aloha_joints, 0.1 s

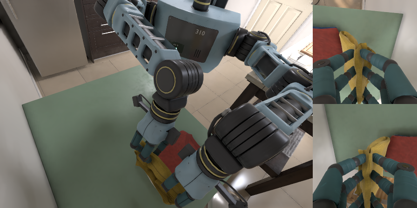R joints 114 -3 -111 59 -74 79 85, 580 27 212, 28 -7 -96, -85 45 -28, 5, tips 18 -3 129, 19 18 129, -19 15 130, -19 -6 130. L joints 96 24 -83 61 -89 85 10, 635 121 215, 22 -19 -96, 85 -44 28, 4, tips 20 -3 128, 19 -23 130, -19 -21 130, -19 -1 129. Torso joints 648. Base. Camera 739 58 596, -64 -13 -76, -36 92 14
[1.679, 0.417, -1.441, 1.069, -1.553, 1.477, 0.168, 0.04, 0.020, -0.003, 0.128, 0.019, -0.023, 0.130, -0.019, -0.021, 0.130, -0.019, -0.001, 0.129, 1.987, -0.047, -1.938, 1.030, -1.294, 1.382, 1.485, 0.04, 0.018, -0.003, 0.129, 0.019, 0.018, 0.129, -0.019, 0.015, 0.130, -0.019, -0.006, 0.130, 0.648, 0.000, 0.000, 0.000]

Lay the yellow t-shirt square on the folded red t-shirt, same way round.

[1.655, 0.436, -1.446, 1.089, -1.558, 1.455, 0.152, 0.00, 0.019, -0.022, 0.115, 0.019, 0.012, 0.112, -0.019, 0.015, 0.111, -0.019, -0.032, 0.104, 1.968, -0.054, -1.951, 1.039, -1.307, 1.359, 1.519, 0.00, 0.019, 0.018, 0.116, 0.019, -0.014, 0.111, -0.019, -0.020, 0.108, -0.019, 0.028, 0.104, 0.648, 0.000, 0.000, 0.000]
